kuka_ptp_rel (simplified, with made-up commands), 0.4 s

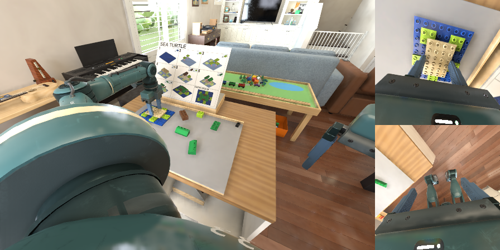R joints 104 17 -77 105 -72 103 -88, 352 -8 247, 0 0 -100, 0 -100 0, 110. L joints -21 82 23 72 83 -89 94, 330 661 47, 1 -1 -100, 90 43 1, 57. Torso joints 328. Base. Head 52 40. Camera 81 67 465, 47 60 -64, 79 -61 0

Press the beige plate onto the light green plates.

R: PTP_REL {A1 0.00, A2 -0.52, A3 -0.18, A4 -0.71, A5 -0.09, A6 0.09, A7 -0.22}
L: PTP_REL {A1 2.27, A2 1.63, A3 -8.69, A4 -1.78, A5 3.63, A6 5.50, A7 -0.48}
L: GRIP(46.9)
